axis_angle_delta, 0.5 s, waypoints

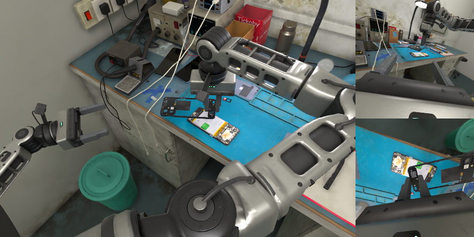R 345 -423 852, 0 -1 -100, 58 81 -1, 20. L 461 -126 863, -18 -98 0, -98 18 0, 90. Camera -8 -188 1353, 58 -20 -79, -44 -89 -9

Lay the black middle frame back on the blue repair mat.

right position: -8.2 -9.8 -3.7; rotation: -0.01 -0.01 -1.00 26.1; gripper: 1.6
left position: 0.0 0.0 0.0
